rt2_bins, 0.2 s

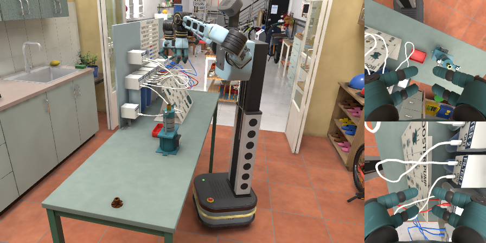R 415 -181 364, 1 0 -100, 94 -35 1, 22, tips 19 -19 109, 19 19 109, -19 19 109, -19 -19 109. L 395 247 427, 0 0 -100, -1 100 0, 22, tips 19 19 109, 19 -19 109, -19 -20 109, -19 20 109. Base. Camera 594 1660 722, -14 -91 -40, -99 14 3

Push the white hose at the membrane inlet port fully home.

0 108 141 161 128 128 128 205 128 128 128 128 128 128 128 128 128 128 128 128 128 128 128 128 128 128 204 128 128 128 128 128 128 128 128 128 128 128 128 128 128 128
